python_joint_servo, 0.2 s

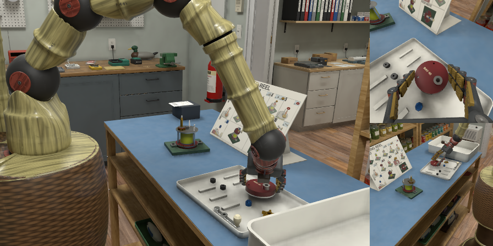R joints 42 37 33 81 65 50 38, 611 -267 46, 49 49 -72, 72 -70 0, 91. Torso joints 269. Camera -143 -969 553, 53 79 -30, 84 -55 2
arm.servo_j([0.737, 0.653, 0.582, 1.405, 1.141, 0.869, 0.666])
arm.gripper.move(0.091)
torso.move(0.269)

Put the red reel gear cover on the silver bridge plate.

arm.servo_j([0.715, 0.521, 0.597, 1.512, 1.203, 0.793, 0.728])
arm.gripper.move(0.085)
